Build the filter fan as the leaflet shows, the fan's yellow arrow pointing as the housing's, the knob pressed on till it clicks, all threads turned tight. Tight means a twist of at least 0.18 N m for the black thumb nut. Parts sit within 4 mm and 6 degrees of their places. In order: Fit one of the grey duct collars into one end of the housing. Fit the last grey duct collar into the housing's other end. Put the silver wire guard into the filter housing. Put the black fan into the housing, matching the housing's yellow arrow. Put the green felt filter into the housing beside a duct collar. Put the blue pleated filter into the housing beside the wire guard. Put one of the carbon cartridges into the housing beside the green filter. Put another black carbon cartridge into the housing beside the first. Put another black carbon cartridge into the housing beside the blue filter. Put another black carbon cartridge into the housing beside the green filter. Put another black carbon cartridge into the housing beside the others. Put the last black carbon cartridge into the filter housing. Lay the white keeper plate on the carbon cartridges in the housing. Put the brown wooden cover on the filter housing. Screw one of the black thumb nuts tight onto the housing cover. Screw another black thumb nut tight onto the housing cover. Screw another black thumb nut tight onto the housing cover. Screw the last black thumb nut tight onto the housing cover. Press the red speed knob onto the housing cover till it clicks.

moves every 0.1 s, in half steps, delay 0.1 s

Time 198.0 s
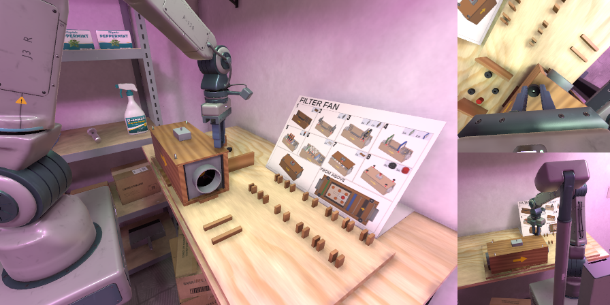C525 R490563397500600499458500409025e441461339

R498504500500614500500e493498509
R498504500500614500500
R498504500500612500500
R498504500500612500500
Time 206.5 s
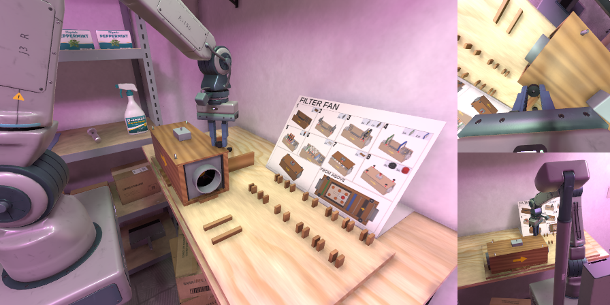C525 R490563397500600499405500530024e437460344

hold
hold
R500500500500476498500
R500500500500434500500
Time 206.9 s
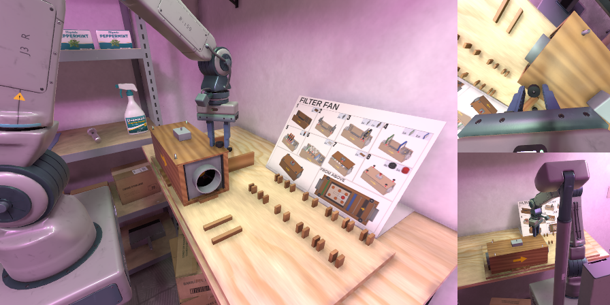C525 R490564397500600499405500530036e437460344

R500500500500404500500
R500500500500394500500
R498498500500394500500
R498498500500392500500e514504484
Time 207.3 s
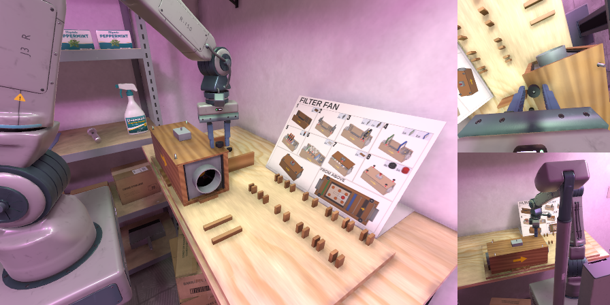C525 R490564397500600499404500471036e438460342

R500500500500392500500
R502500498500394502500
R500500500498394502500
R500500500500392500500
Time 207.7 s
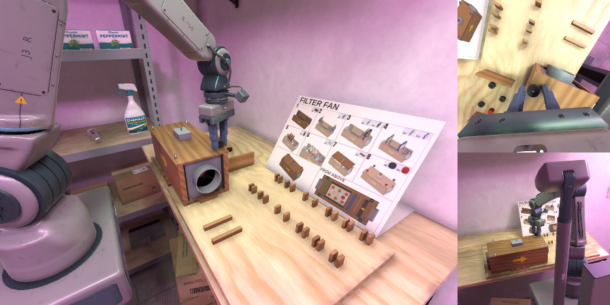C525 R490563397500600499453500412036e441461339

R500500500500392500500e516504482
R500500500500392500500
R500500500500394500500
R500500500500394500500
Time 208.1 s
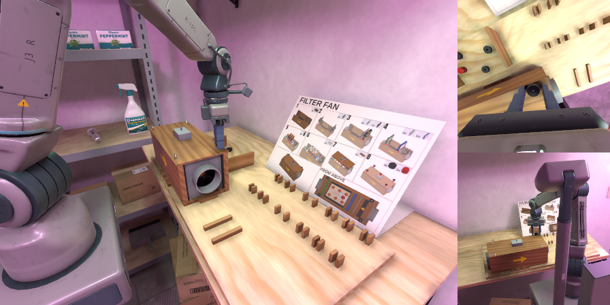C525 R490563397500600499529499404036e444462336

R500500500500394502500e527512475
R500500500500392502500
R500500498500392500500
R498500500500394500500e530516472
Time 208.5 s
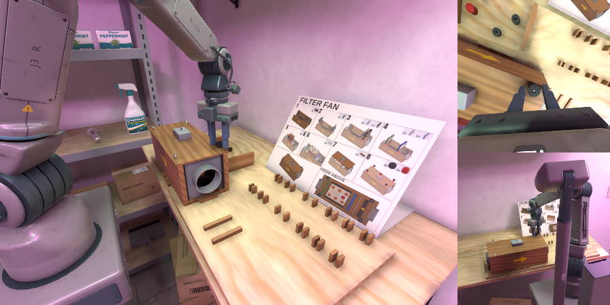C525 R490564397500600499588500453036e449464331

R498500500500394500500
R502500500500394500500
R500500500500392500500e540526469
R500500500500392500500
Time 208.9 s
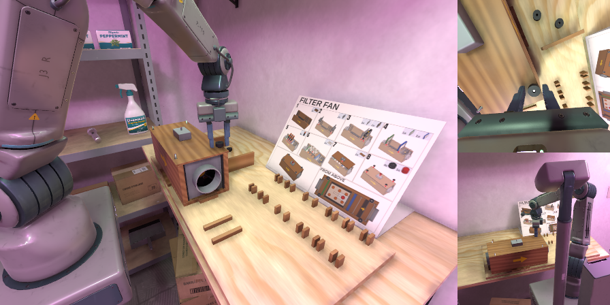C525 R490564397500600499596500529036e455467326

R502500498500394500500
R500500500500394500500
R498500502500394500500e548542472
R500500500500394500500
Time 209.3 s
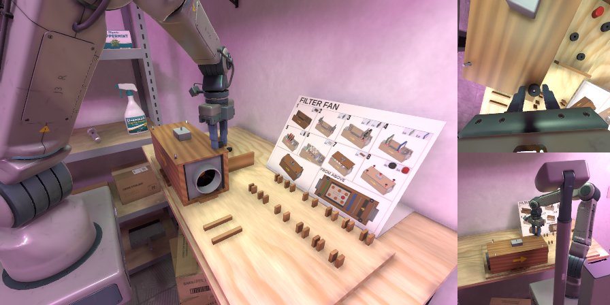C525 R490563397500600499547500588036e464474319

R502500498500392500500
R500500500500392500500
R498500500500416500500
R500500500500460500500
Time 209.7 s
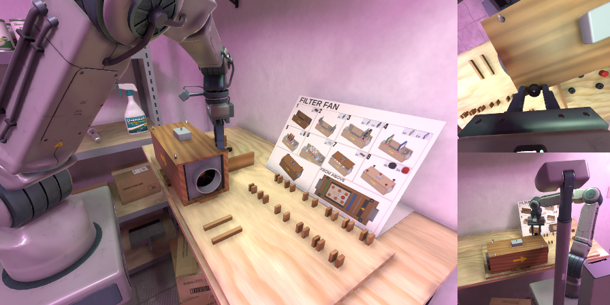C525 R490563397500600500471500596036e474484314

R500500500500490500500
hold
hold
R500500498500500500465
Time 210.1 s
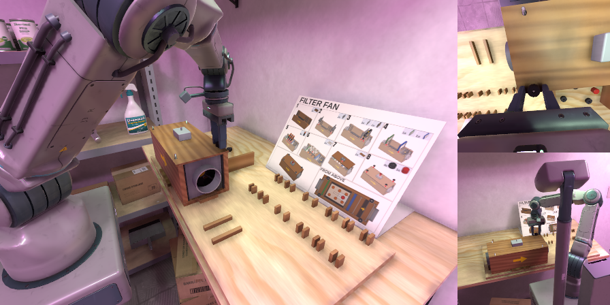C525 R490564397500600500454500589036e476486313

hold
hold
R500500500
R500500500498524500500
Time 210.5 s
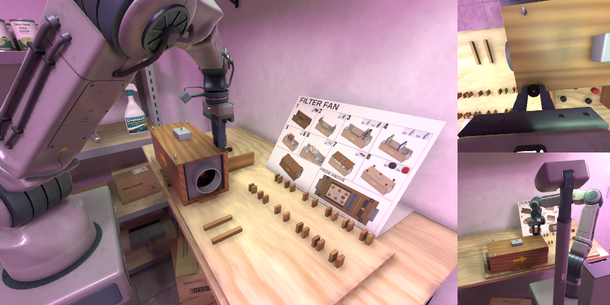C525 R490564397500600500454500589024e476486313

R500500500498564500500e480476512
R500500500500592500500
R500500500500602500500
R500500500500604500500
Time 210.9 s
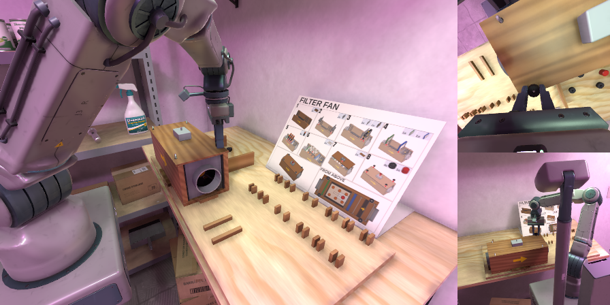C525 R490564397500600499491501600024e472481315

R500500498500604500500
R500502498500602500500e458464527
R500502498498602500500
R500502498498604500500
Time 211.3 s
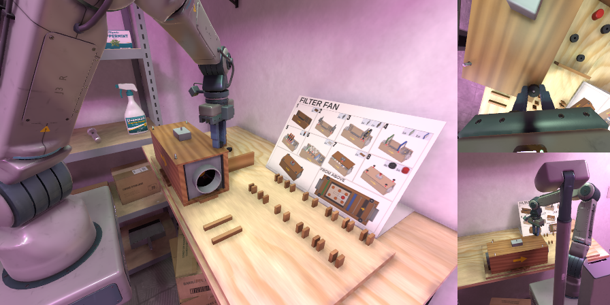C525 R490563397500600500562500578024e463473320

R500502498498604500500e462472529
R498502498498604500500
R498502498498602500500
R498502498498602500500
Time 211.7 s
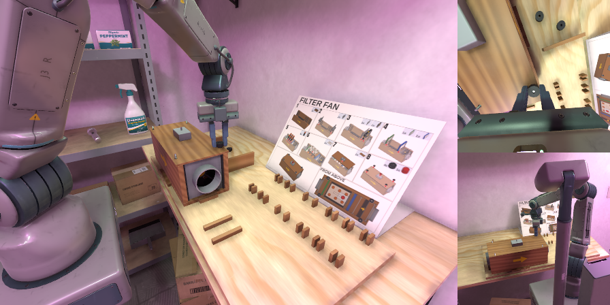C525 R490563397500600500599500514024e454467327

R498502498498604500500e473488525
R498502498498604500500
R498502498498604500500
R498502498500602500500
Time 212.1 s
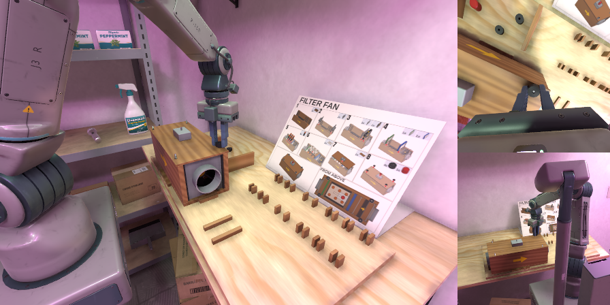C525 R490563397500600500582500442024e448464332

R498502498500602500500
R498502498500604500500e486494516
R498504498498604500500
R498504498498602500500
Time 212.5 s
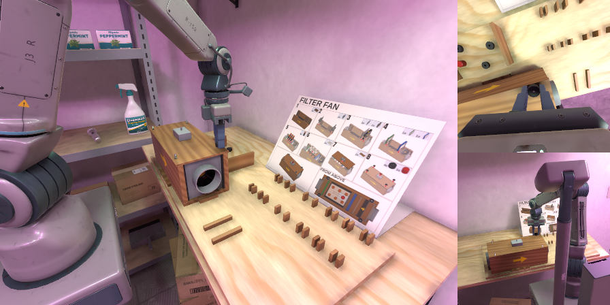C525 R490563397500600500520500402024e443462337

R498504498500602500500
R498504500500582500500
R498504500498542500500
hold
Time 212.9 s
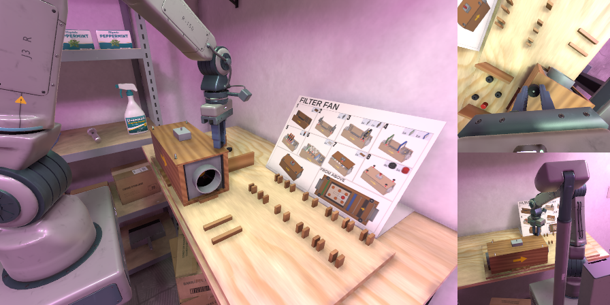C525 R490563397500600500453500412024e440461340

hold
R498504500500502502513
hold
hold
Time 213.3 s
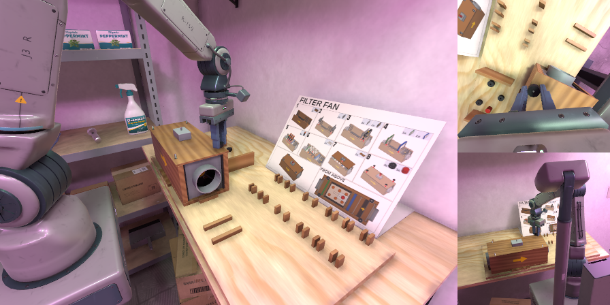C525 R490564397500600499449500414037e440461340

hold
hold
hold
R500478500500500500510
R500458500500498500500
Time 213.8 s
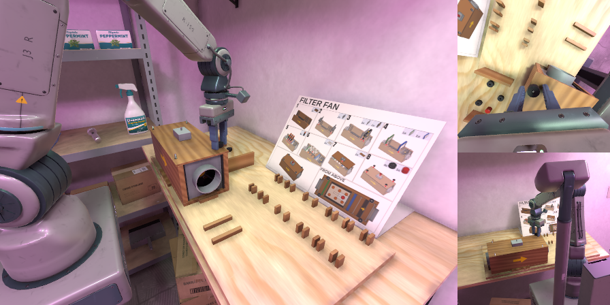C525 R490564397500600499448499414037e441461340

R501450506500484500500
R504456515500468500500
R512474530500458500500e520508501
R518490547500452500500e543518508
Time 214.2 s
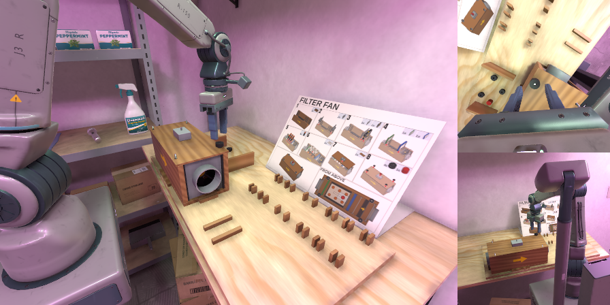C525 R490555399500600499458499409047e437459339

R527498570500440500500
R532500591500428500500
R536504597500422500500
R536510595500422500500
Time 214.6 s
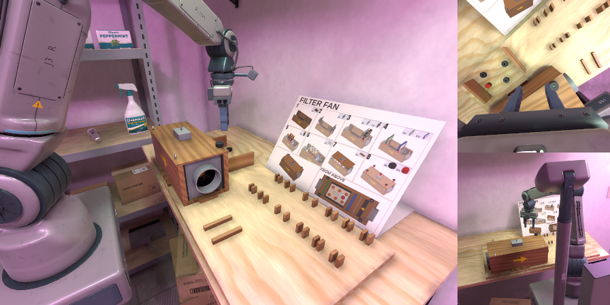C525 R496553412500600499500499400047e450465344

R531522587500422500500
R526534576500422500500e564564547
R522546559502424500500
R519556543502424500500
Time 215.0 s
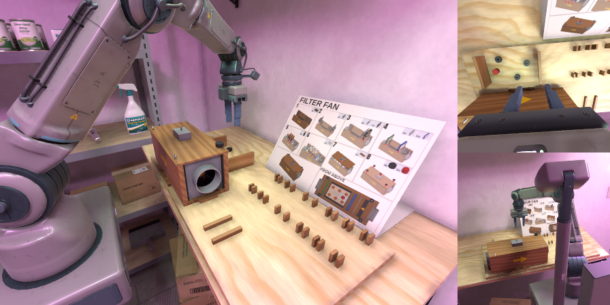C525 R502558431500600498555499416047e465478355

R510566530502422500500
R506576519500422498500
R503588508500424498500e540550505
R502594502500428500500
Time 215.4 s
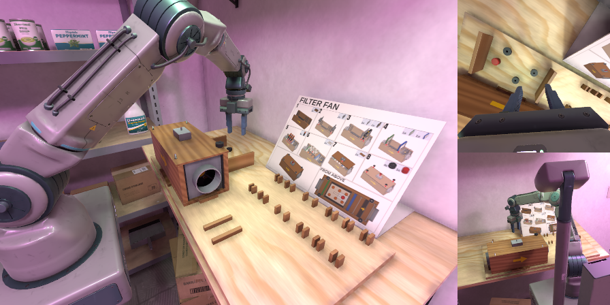C525 R505571438500600499591499459047e474489360

R502580500500448500500
R500556500500470500500
R498528500
hold
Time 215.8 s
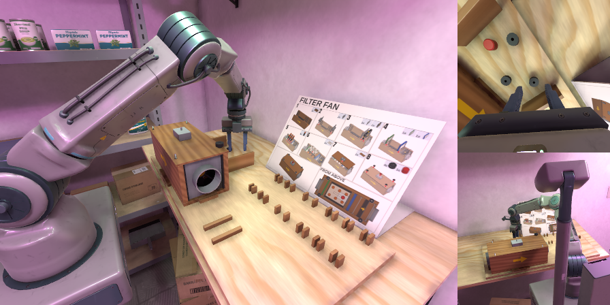C525 R505588438500600499600500497047e480498361

hold
hold
hold
R500500498
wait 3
R500514500
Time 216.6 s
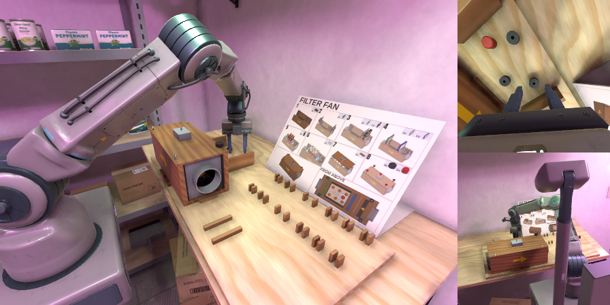C525 R505589438500600499600500498047e480499361

R502528498502500500500
R502534498
R502532498
R500530500
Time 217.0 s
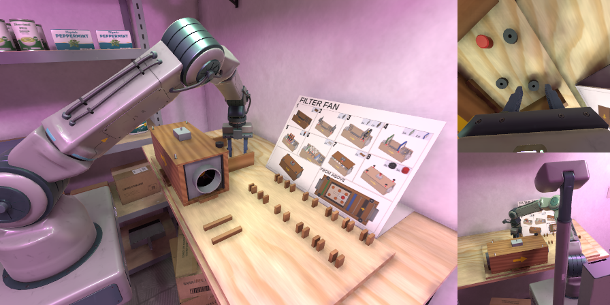C525 R506594438500600500600500498047e481501361

R500526500
R500516500
hold
hold
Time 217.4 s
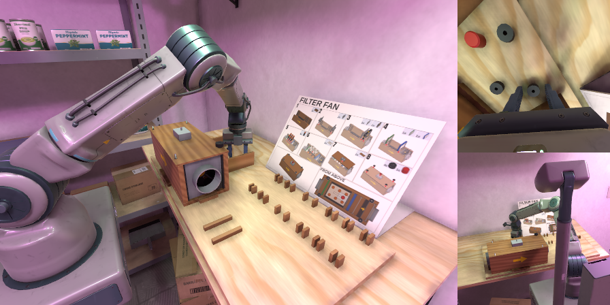C525 R506599438500600499600500498047e482503362

hold
R500498500500500500460
R500498500500500500460
R500500500500500500462
hold
